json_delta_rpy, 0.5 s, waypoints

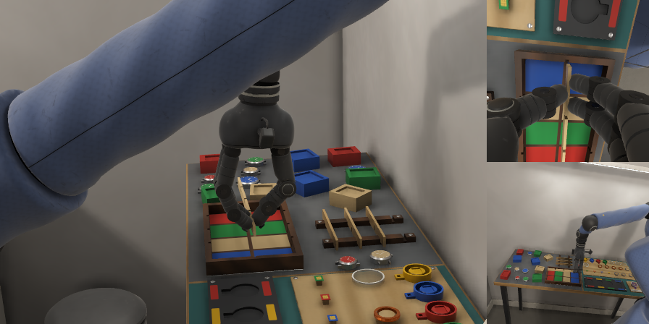R 556 -172 83, -9 4 -99, -84 54 10, 0, tips 0 -11 176, 15 10 177, -15 10 177. Base. Camera -157 -1076 550, 58 75 -32, 78 -62 -5

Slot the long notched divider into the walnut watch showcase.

{"arm": {"position": {"x": -2.1, "y": 0.7, "z": -14.8}, "rotation": {"roll": -0.1, "pitch": 0.9, "yaw": -2.0}, "thumb": {"thumb_x": 0.0, "thumb_y": 17.4, "thumb_z": -9.1}, "index": {"index_x": 0.0, "index_y": -12.6, "index_z": -5.5}, "middle": {"middle_x": 0.0, "middle_y": -12.6, "middle_z": -5.5}}, "base": {"forward": -0.1, "left": -0.2, "turn_left": 0.0}}
